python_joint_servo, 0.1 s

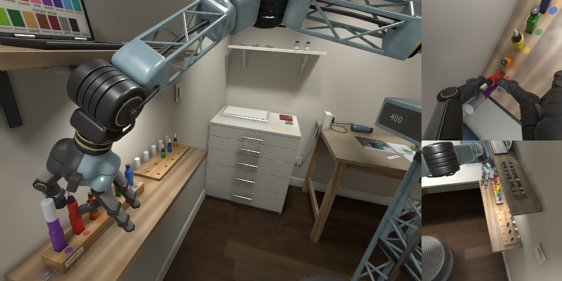R joints 26 75 61 88 77 -57 61, 915 90 115, 44 -13 -89, -89 -17 -42, 22, tips 0 -24 176, 30 125 157, 0 22 178, -30 124 158. Torso joints 694. Base. Camera 643 451 443, -3 -91 -41, -100 0 7
arm.servo_j([0.462, 1.311, 1.065, 1.540, 1.340, -0.992, 1.071])
arm.gripper.move(0.022)
arm.move_thumb(0.000, -0.024, 0.176)
arm.move_index(0.030, 0.125, 0.157)
arm.move_middle(0.000, 0.022, 0.178)
arm.move_ring(-0.030, 0.124, 0.158)
torso.move(0.694)
base.move(0.000, 0.000, 0.000)

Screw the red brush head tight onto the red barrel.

arm.servo_j([0.463, 1.315, 1.068, 1.540, 1.336, -0.994, 1.138])
arm.gripper.move(0.006)
arm.move_thumb(0.000, -0.021, 0.176)
arm.move_middle(0.000, 0.018, 0.178)
arm.move_ring(-0.030, 0.125, 0.157)
